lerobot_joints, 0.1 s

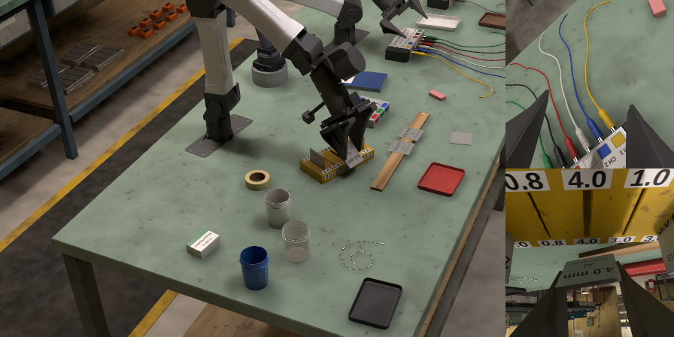R joints 11 -3 129 15 105 11, 417 -265 56, 64 -13 -76, 12 99 -7, 49. L joints -33 -69 169 30 58 113, 285 299 106, 84 -9 -54, -44 -69 -57, 75. Camera 1141 -1483 1016, -52 63 -58, 80 60 -7
{"right_j1.pos": 11.2, "right_j2.pos": -2.6, "right_j3.pos": 129.2, "right_j4.pos": 14.8, "right_j5.pos": 104.9, "right_j6.pos": 11.5, "right_grip.pos": 65, "left_j1.pos": -33.5, "left_j2.pos": -69.0, "left_j3.pos": 168.6, "left_j4.pos": 30.1, "left_j5.pos": 57.7, "left_j6.pos": 113.3, "left_grip.pos": 100}

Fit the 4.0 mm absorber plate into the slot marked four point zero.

{"right_j1.pos": 10.1, "right_j2.pos": -3.8, "right_j3.pos": 124.2, "right_j4.pos": 22.0, "right_j5.pos": 99.0, "right_j6.pos": -0.7, "right_grip.pos": 52, "left_j1.pos": -33.5, "left_j2.pos": -69.0, "left_j3.pos": 168.6, "left_j4.pos": 30.1, "left_j5.pos": 57.7, "left_j6.pos": 113.3, "left_grip.pos": 100}
